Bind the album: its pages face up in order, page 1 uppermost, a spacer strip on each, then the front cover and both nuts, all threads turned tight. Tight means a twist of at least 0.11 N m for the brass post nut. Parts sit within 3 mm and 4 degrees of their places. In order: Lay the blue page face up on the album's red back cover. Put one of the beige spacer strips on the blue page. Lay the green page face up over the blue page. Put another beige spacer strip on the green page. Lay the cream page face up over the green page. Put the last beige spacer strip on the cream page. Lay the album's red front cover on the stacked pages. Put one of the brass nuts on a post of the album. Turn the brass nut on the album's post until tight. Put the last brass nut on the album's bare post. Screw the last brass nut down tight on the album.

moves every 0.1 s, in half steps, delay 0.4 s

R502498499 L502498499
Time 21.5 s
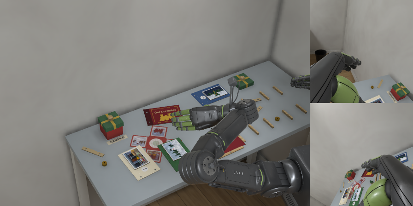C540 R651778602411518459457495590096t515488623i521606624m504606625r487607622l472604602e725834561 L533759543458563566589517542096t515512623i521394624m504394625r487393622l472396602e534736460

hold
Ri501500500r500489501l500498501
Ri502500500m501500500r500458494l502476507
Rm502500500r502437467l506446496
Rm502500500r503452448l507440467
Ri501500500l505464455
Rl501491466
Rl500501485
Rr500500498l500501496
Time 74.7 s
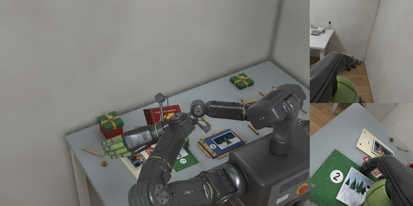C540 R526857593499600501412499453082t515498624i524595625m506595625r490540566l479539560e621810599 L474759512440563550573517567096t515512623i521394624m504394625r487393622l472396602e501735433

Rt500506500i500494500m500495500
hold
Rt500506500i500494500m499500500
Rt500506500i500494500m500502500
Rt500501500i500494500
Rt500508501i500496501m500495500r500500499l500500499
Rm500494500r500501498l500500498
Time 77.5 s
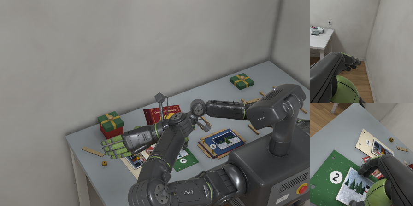C540 R527856593499600501412499453058t514512624i524583626m506586625r490543557l478541552e621810599 L474759512440563550573517566096t515512623i521394624m504394625r487393622l472396602e501735433

R502498501
R502496501i499488499l500501499
R502494499
R502492499
R502488501
R502486501
R502482499
R502476499
R500466500
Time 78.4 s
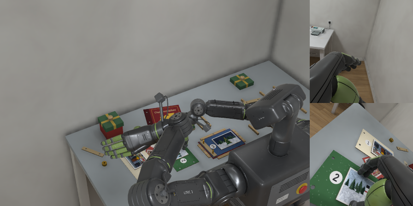C540 R527856593499600501412500453057t514512624i524583626m507586625r490543556l478542551e621810599 L474759512440563550573517566096t515512623i521394624m504394625r487393622l472396602e501735433

R502460501
R514458502500508500500
R527462508500518500500
R538476513500526500500
R544492515500532500500
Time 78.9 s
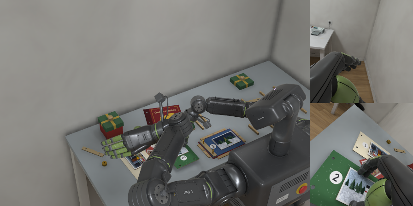C540 R526849593499600501412500453057t514512624i524583626m507586625r490543556l478542551e621807600 L474759512440563550573517567096t515512623i521394624m504394625r487393622l472396602e501735433

R548498514500534500500
R548498514500534500500
R546498515500534500500
R546498515500534500500
R547498516500534500500e549496504
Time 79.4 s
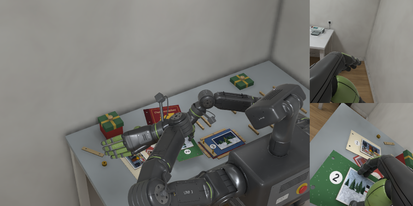C540 R535843596499600501404500473057t514512624i524583626m507586625r490543556l478542551e634806604 L474759512440563550573517566096t515512623i521394624m504394625r487393622l472396602e501735433

R547498516500534500500e547496503
R547498516500534500500e544498500
R548498514500534500500
R547496516500534500500
R547498516501534498500
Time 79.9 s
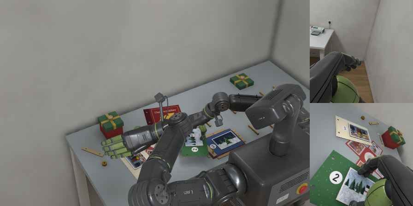C540 R546843600499600501400499502057t514513624i524583626m507586625r490543556l478542551e645806605 L474759512440563550573517566096t515512623i521394624m504394625r487393622l472396602e501735433

R546498515501532498500
R546498515500532500500
R546498515500534500500
R547500516500534500500
R546498515501534498500
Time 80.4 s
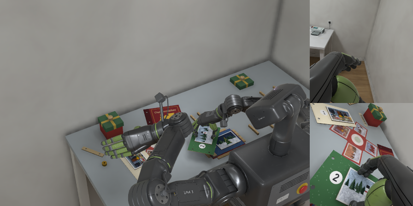C540 R558843604500600501406499533057t514513624i524583626m507586625r490543556l478542551e657806604 L474759512440563550573517566096t515512623i521394624m504394625r487393622l472396602e501735433

R546498515501534498500
R546498515500534500500
R546498515500534500500
R546500515501532498500
R540502512501528498500
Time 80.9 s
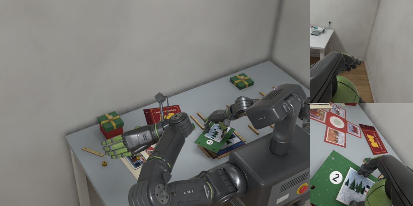C540 R572843609500600501423500564057t514513624i524583626m507586625r490543556l478542551e667807602 L474759512440563550573517566096t515512623i521394624m504394625r487393622l472396602e500735433

R531510509500522500500
R519518506500514500500
R512514503
R504504501501502498500
hold
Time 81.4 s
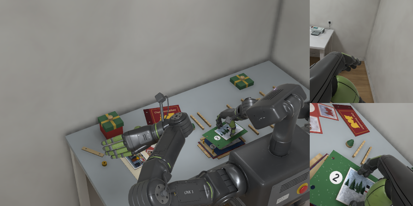C540 R583844613501600501445500583057t514513624i524583626m507586625r490543556l478542551e673807600 L474759512440563550573517566096t515512623i521394624m504394625r487393622l472396602e500735433

hold
hold
hold
R490498493499502502500e490498505
R479500486499504504500
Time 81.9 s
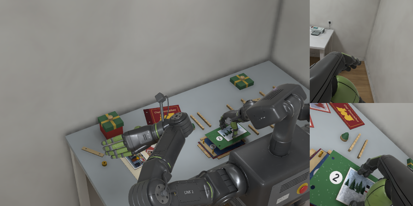C540 R585846613501600501449500586057t514513624i524583626m507586625r490543556l478542551e673808600 L474759512440563550573517567096t515512623i521394624m504394625r487393622l472396602e501735433

R476502483499506504500
R478502483499504504500
R484500489499502502500
R493498496
R499500498
R501502498
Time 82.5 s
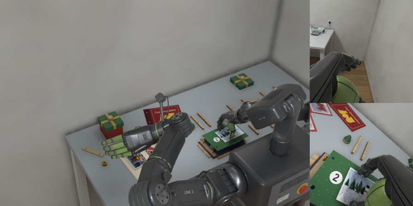C540 R581847611499600500451499587057t514513624i524583626m507586625r490543556l478542551e669809600 L474759512440563550573517567096t515512623i521394624m504394625r487393622l472396602e501735433

R501504498
R502504501
R502502501
hold
hold
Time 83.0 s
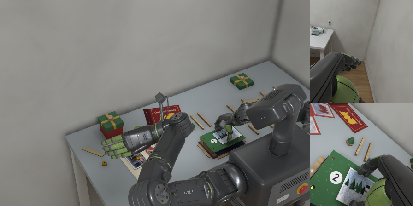C540 R579848609499600500452499588057t514513624i524583626m507586625r490543556l478542551e667811600 L474759512440563550573517567096t515512623i521394624m504394625r487393622l472396602e501735433

R500498500498502501500
R500500500
R502502501
R502504499
R502506499
R500506500
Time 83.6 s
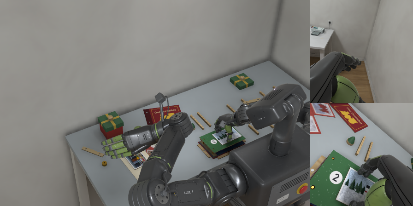C540 R579848609498600499452500588057t514513624i524583626m507586625r490543556l478542551e667811600 L474759512440563550573517567096t515512623i521394624m504394625r487393622l472396602e501735433

R500504500
R502504501
hold
hold
hold
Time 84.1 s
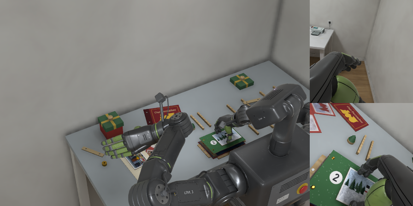C540 R579850609498600499453500588057t514513624i524583626m507586625r490543556l478542551e667812600 L474759512440563550573517567096t515512623i521394624m504394625r487393622l472396602e501735433

hold
R501498498501500498500
hold
R502502499
R502506501
R502508501
R501508498
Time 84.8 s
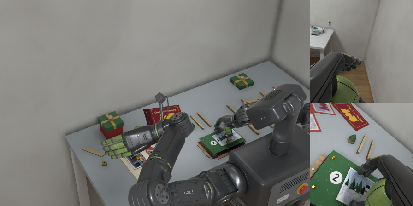C540 R579850609499600499453500588057t514513624i524583626m507586625r490543556l478542551e667812600 L474759512440563550573517567096t515512623i521394624m504394625r487393622l472396602e501735433

R501508498
R502506501
R502504501
R502504499
R501504498
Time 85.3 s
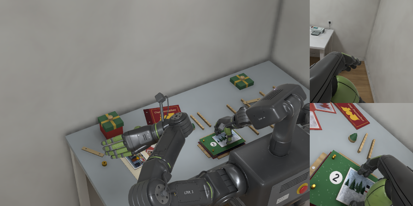C540 R579853609499600499453500588057t514513624i524583626m507586625r490543556l478542551e667813599 L474759512440563550573517567096t515512623i521394624m504394625r487393622l472396602e501735433

R500502500
R502498501
hold
hold
hold
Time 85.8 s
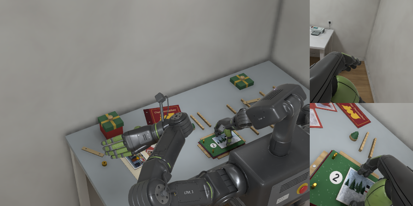C540 R579854609499600499453500588057t514512624i524583626m507586625r490543556l478542551e667814599 L474759512440563550573517567096t515512623i521394624m504394625r487393622l472396602e501735433

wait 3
Rt502518498i499491500m499492499r500499501l501499501
Rt502504500i499500500m499499500r500500503l501498503
Rt501491500i500508500m500505500r500498508l501499505
Rt501487500i500510500m500507500r500499504l501498506
Ri500509500r500499502
Rr500500502l500499503
Rt500499500i500501500
Rr500500502
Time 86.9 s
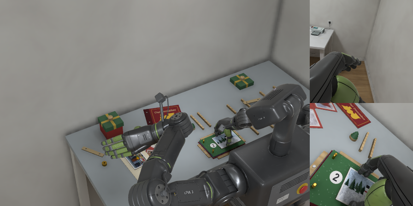C540 R579854609499600499453500588070t515506625i524590626m506591625r490541562l479540556e667813599 L474759512440563550573517567096t515512623i521394624m504394625r487393622l472396602e501735433

R501496498r500500502
R501494498r500499501
R500482500r500499501
R502468501
R502456501
R502448501
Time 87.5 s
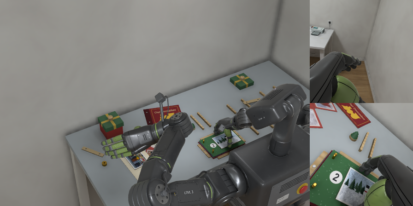C540 R579854609499600499453500588078t515500625i524594626m506593625r490541565l478539559e667813599 L474759512440563550573517567096t515512623i521394624m504394625r487393622l472396602e501735433

R500452500
R500466500
R502482501
R502492501
hold
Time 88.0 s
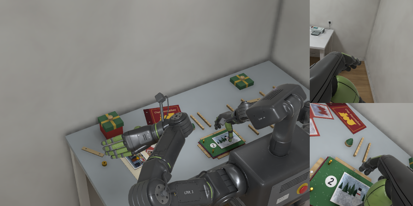C540 R579842609499600499453500588078t515500625i524594626m506593625r490540566l478539559e666809601 L474759512440563550573517567096t515512623i521394624m504394625r487393622l472396602e501735433

hold
hold
hold
R500500500
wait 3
Rt500499500i499501500m500498500
Rt500496500i497504500m499480495
Rt500492499i494508499m498462479
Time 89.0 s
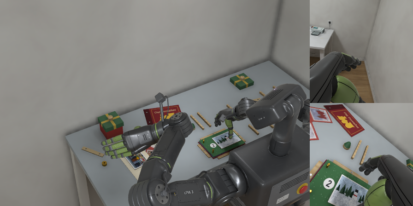C540 R579840609499600499453500588078t515500625i524594626m506593625r490540566l478539559e665809602 L474759512440563550573517567096t515512623i521394624m504394625r487393622l472396602e501735433

Rt501490499i494509498m499459461
Rt501492499i495507498m501474462
Rm501489477
hold
Rt500499500m501499494
Rm500500495
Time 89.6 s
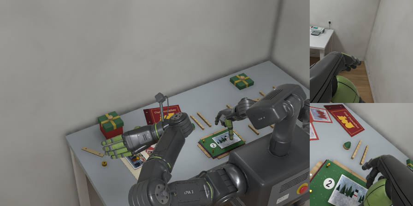C540 R579840609499600499453500588071t515489623i517604624m505547587r490540566l478539559e665809602 L474759512440563550573517567096t515512623i521394624m504394625r487393622l472396602e501735433

hold
hold
hold
hold
hold
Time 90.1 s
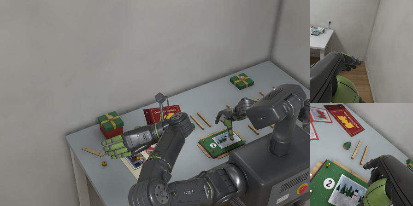C540 R579840609499600499453500588072t515488623i515606624m506543575r490540566l478539559e665809602 L474759512440563550573517567096t515512623i521394624m504394625r487393622l472396602e501735433

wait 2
R511498512507500504500t500512501i500484501
R523500528512500508500t500514502i500482499
R537500546519500514500t500513501i500486495
R549500560526500518500i501487483
R559498571532500518500i501489485e591476466
R561496578533500516500t500501497i501490491e583468466
R560494582528502510500t500506492i501492498
R559494584524502505500t500511484
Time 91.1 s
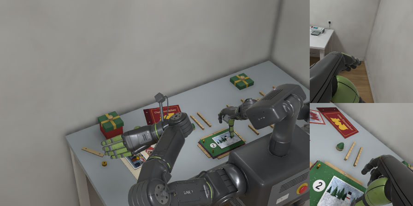C540 R584840617492599510453487587047t516503627i516586621m506543575r490540566l478539559e678807598 L474759512440563550573517566096t515512623i521394624m504394625r487393622l472396602e501735433

R560496586516502501500t500510484
R560498588t501509490i500499500
R558500588499500496500t501508497
R557502590492500493500t500502500i500496498m500500499r500500499
R557508590481500494500t500501500i499500500r500500501
